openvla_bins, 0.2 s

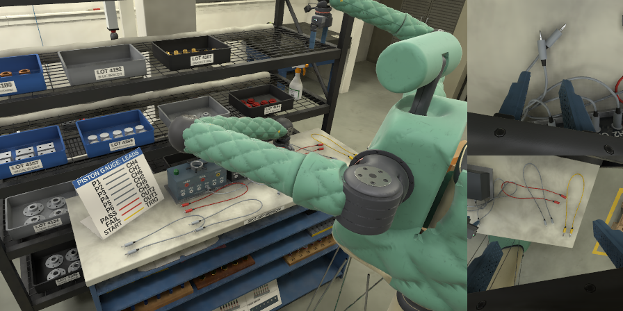R 380 -509 1538, -3 84 55, 60 -42 68, 110. L 198 72 1499, -2 88 47, -98 7 -16, 36. Camera 957, 3 -84 -55

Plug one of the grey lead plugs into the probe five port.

128 128 128 128 128 128 255 130 137 130 131 93 105 84
